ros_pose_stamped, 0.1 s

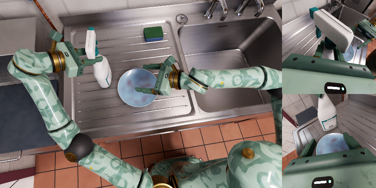R 570 236 1020, 38 79 -48, 90 -43 0, 90. L 654 393 1085, 37 -80 -47, -91 -41 -1, 30. Camera 317 295 1575, 32 -7 -94, -15 -99 2
right_pose: {position: {x: 0.5703, y: 0.2356, z: 1.0195}, orientation: {x: -0.728, y: -0.456, z: -0.433, w: 0.273}}
right_gripper: {position: 0.0902}
left_pose: {position: {x: 0.6539, y: 0.3930, z: 1.0850}, orientation: {x: 0.719, y: -0.469, z: 0.434, w: 0.275}}
left_gripper: {position: 0.0304}

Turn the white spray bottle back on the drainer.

right_pose: {position: {x: 0.5706, y: 0.2357, z: 1.0194}, orientation: {x: -0.728, y: -0.456, z: -0.433, w: 0.273}}
left_pose: {position: {x: 0.6541, y: 0.3926, z: 1.0832}, orientation: {x: 0.719, y: -0.469, z: 0.434, w: 0.275}}
left_gripper: {position: 0.0684}
